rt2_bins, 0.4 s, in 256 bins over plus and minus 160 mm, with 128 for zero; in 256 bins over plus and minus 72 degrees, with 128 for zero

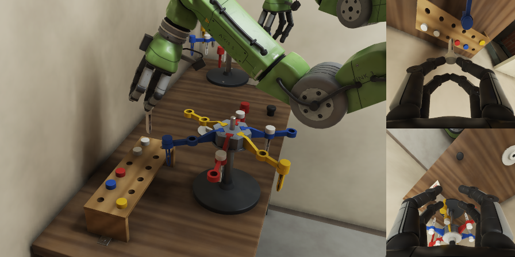R 387 -455 234, 0 0 -100, 67 75 0, 29, tips 18 -23 146, 18 23 146, -18 23 146, -18 -23 147. L 595 128 256, 39 18 -90, -42 91 -1, 17, tips 18 16 146, 18 -16 146, -18 -7 143, -18 5 143. Base. Camera 273 814 647, 24 -82 -52, -95 -30 3

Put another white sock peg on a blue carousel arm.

0 128 128 128 128 128 128 196 128 128 128 128 128 128 128 128 128 128 128 128 70 114 148 128 128 75 251 128 128 128 128 128 128 128 128 128 128 128 128 128 128 128
